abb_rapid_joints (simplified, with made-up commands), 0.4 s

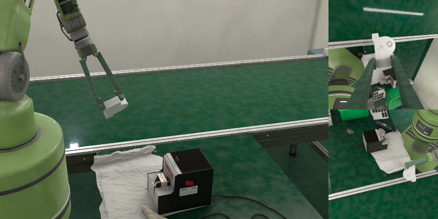R joints -32 36 112 143 -46 -1, 544 131 220, 12 -44 -89, 87 -39 31, 59. Torso joints 66. Camera -367 -960 914, 66 59 -46, 67 -74 1
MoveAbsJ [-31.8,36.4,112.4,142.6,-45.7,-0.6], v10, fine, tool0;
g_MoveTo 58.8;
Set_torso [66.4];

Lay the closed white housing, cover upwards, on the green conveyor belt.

MoveAbsJ [-27.8,37.4,118.1,138.7,-23.4,7.0], v200, fine, tool0;
g_MoveTo 51.4;
